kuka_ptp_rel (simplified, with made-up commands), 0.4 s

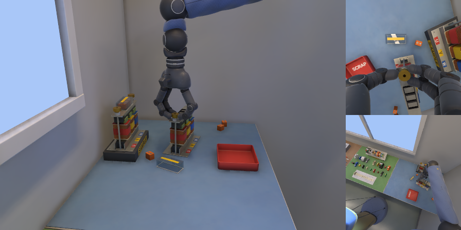R joints 82 63 -96 90 -77 -4 141, 745 -555 994, 0 0 -100, 91 -40 0, 19, tips 0 -22 159, 15 19 160, -15 19 160. Torso joints 893. Base. Camera 562 317 1322, 20 -92 -34, -98 -21 -1

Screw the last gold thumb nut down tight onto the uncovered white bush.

PTP_REL {A1 1.84, A2 -0.34, A3 -3.23, A4 -0.43, A5 1.39, A6 1.08, A7 -41.90}
GRIP(24.0)
SET_thumb({thumb_x 0.0, thumb_y -0.1, thumb_z 0.8})
SET_index({index_x 0.0, index_y 1.5, index_z -0.4})
SET_middle({middle_x 0.0, middle_y 1.3, middle_z -0.5})
SET_torso({t1 3.8})
